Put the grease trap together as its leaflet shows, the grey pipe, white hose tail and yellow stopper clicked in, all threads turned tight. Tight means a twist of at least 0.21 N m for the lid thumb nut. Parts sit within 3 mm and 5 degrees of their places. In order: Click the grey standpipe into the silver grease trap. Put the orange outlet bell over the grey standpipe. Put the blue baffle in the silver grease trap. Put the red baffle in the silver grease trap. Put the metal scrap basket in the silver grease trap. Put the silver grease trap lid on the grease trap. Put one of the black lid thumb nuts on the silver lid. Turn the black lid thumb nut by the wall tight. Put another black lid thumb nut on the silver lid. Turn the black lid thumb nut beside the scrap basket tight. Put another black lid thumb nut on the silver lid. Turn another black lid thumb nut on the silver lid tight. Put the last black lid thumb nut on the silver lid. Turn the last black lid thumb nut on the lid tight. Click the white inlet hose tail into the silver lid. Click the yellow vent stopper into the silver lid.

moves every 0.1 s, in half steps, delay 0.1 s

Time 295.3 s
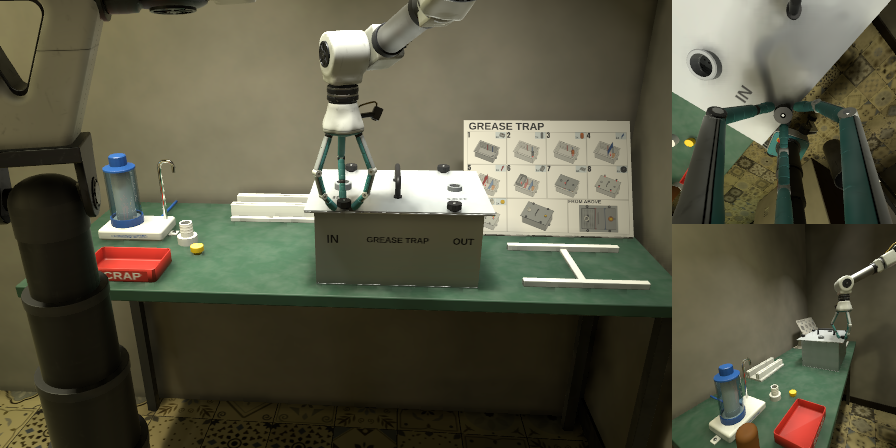C522 R502601525500600500518500402033t500477700i520512699m480511700e539489454

R499496498501362498500
R498498499501362498500
R496496499500362500500
R496498499500362500500
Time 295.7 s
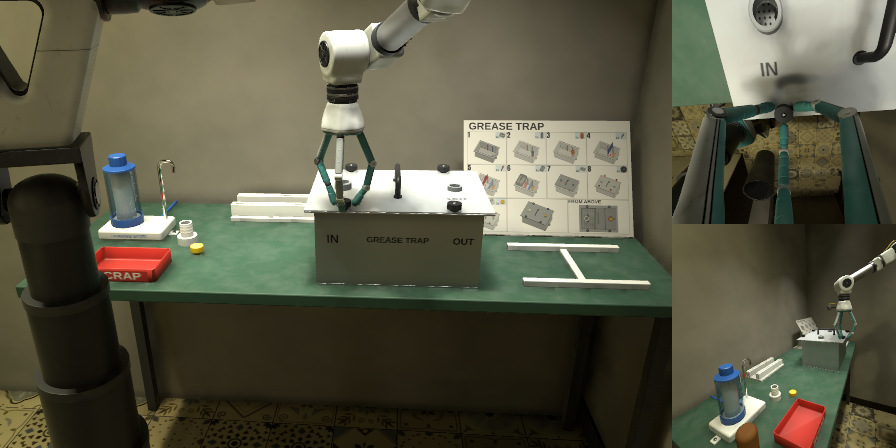C522 R502601525500600500584500446033t500477700i520512699m480511700e539487456

R498498499500362500500
R499498498500362500500e501540473
R498496499500362500500
R496496499500360500500e501546473
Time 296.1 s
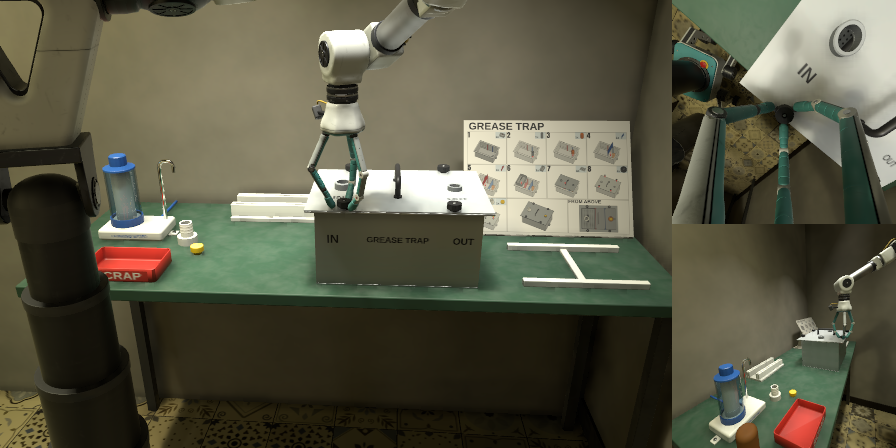C522 R502601525500600500597500524033t500477700i520512699m480511700e539486456

R497496497500358500500
R496498499500360500500
R499498498498360499500e500492506
R498498499501368498500t500503500i498499500m503499500
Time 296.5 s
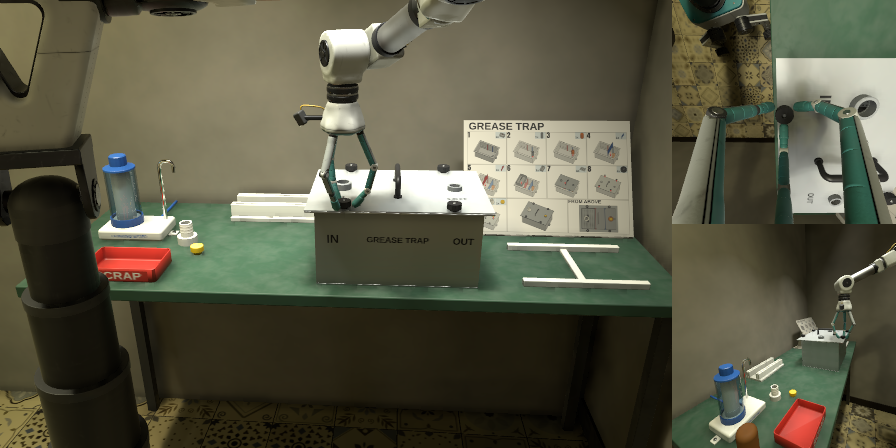C522 R501601525500600501547500588033t500477700i520512699m480511700e539490453

R498498499501406498500t500505500i496498500m505498500
Rt500505500m505497500
R498496499500484500500t500505500i496498500m504497500
Rt500501500i496497500m500500499
